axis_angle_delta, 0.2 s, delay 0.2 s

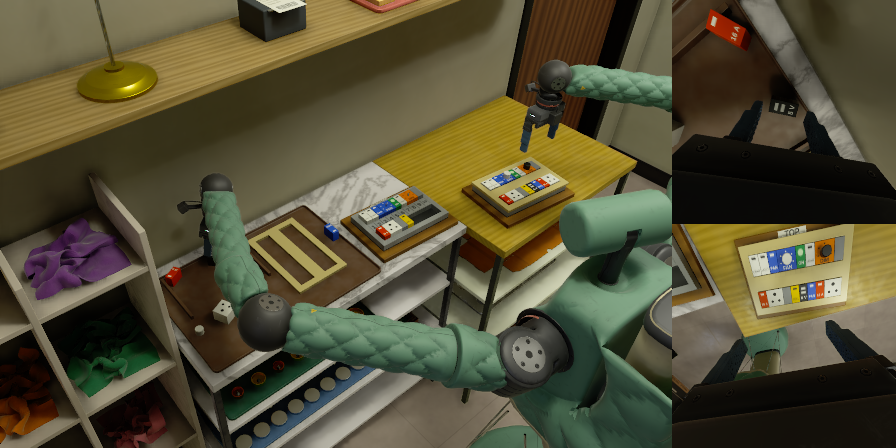R 539 -347 1105, 0 0 -100, 0 -100 0, 110. L 903 565 913, 15 15 -98, 72 -70 1, 59. Base. Camera -345 1020 2130, 61 -44 -67, -58 -81 0

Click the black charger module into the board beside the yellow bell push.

right position: 0.0 0.0 0.0
left position: 0.1 -0.2 -0.1
base: 0.0 0.0 0.0
